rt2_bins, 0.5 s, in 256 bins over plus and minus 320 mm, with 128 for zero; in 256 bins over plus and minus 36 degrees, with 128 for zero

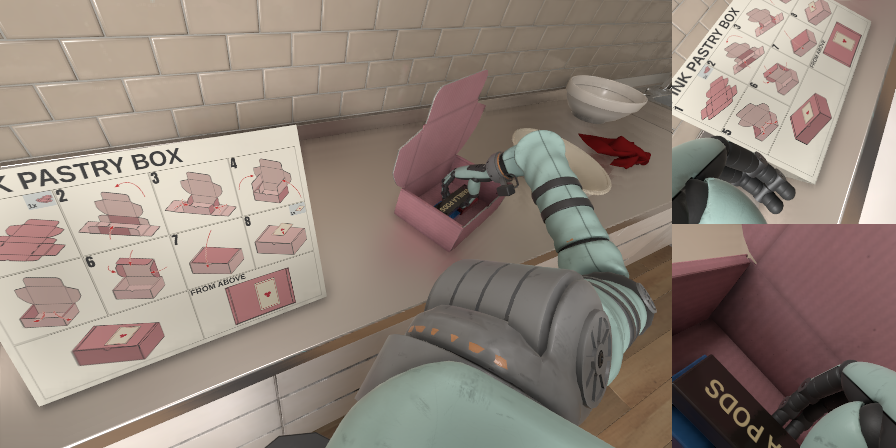R 149 -714 39, 0 0 -100, 98 -21 0, 32, tips 13 17 104, 18 61 105, 3 62 105. L 348 165 183, 0 0 -100, -50 87 0, 42, tips 12 -12 105, 17 -67 105, 3 -67 105. Base. Head -55 42. Camera 95 -71 498, 35 -61 -71, -82 -57 9

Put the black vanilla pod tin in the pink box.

0 128 128 126 128 128 128 136 128 122 129 128 132 129 128 130 128 128 128 128 128 128 128 121 128 128 128 128 128 128 128 128 128 128 128 128 128 128
